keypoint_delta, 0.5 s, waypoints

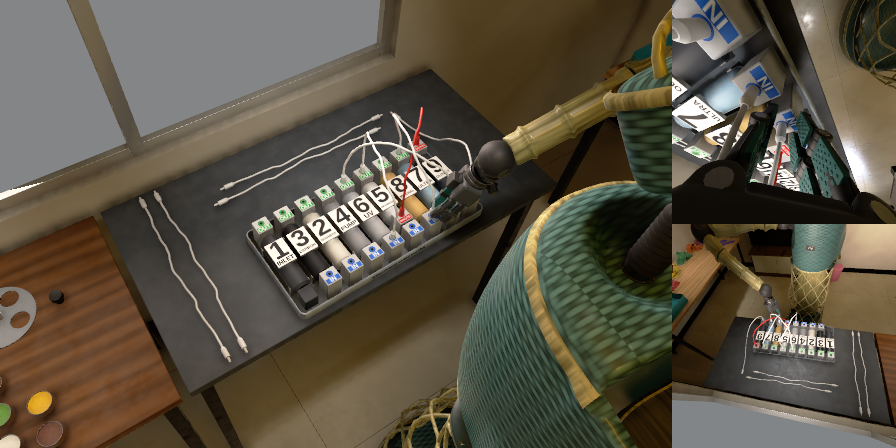R 300 1182 884, -39 92 5, -20 -3 -98, 27. Base. Camera 1295, 1 82 58, 100 -2 0

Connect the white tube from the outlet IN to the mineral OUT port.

R533419504523504512508504507 B500500500
